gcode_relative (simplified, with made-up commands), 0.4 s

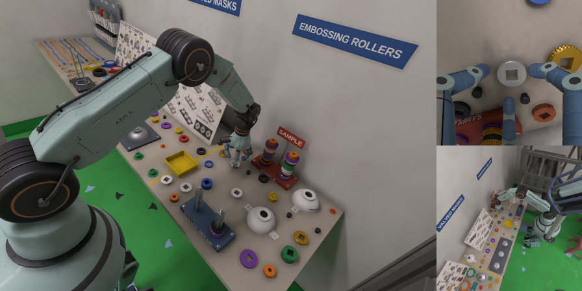R 585 -7 40, 1 0 -100, 79 61 1, 56, tips 0 -36 147, 31 18 146, -31 18 147. Base. Camera 24 -400 678, 57 51 -65, 73 -67 11

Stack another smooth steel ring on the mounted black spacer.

G91 G1 X4.7 Y3.1 Z-19.4 A0.0 B0.0 C0.0 S56.1
